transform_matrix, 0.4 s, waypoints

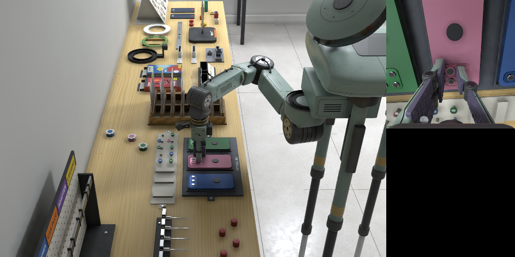R 576 -75 43, 0 0 -100, 9 100 0, 19. Base. Camera 591 1365 1120, 0 -83 -55, -100 0 -1
matrix: -0.996 0.086 0.004 0.576 0.086 0.996 -0.005 -0.075 -0.004 -0.005 -1.000 0.043; gripper: 0.019
base: 0.000 0.000 0.000

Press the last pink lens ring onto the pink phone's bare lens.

matrix: -0.996 0.087 0.005 0.622 0.087 0.996 -0.004 -0.128 -0.005 -0.004 -1.000 0.071
